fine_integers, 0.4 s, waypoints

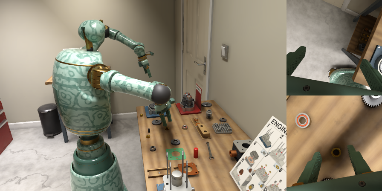R 420 -280 51, 15 -24 -96, -84 -54 0, 53. L 549 234 199, 26 -6 -96, -20 -98 0, 110. Base. Camera -164 -1302 691, 37 85 -37, 91 -42 -6
41975,-27967,5064,26159,-14325,3716,5295,54906,23421,19947,30655,-3089,4206,11000,0,0,0

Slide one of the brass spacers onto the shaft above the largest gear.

41847,-27834,2921,26161,-14345,3834,3695,54918,23440,19932,30651,-3088,4209,11000,3,-9,-1
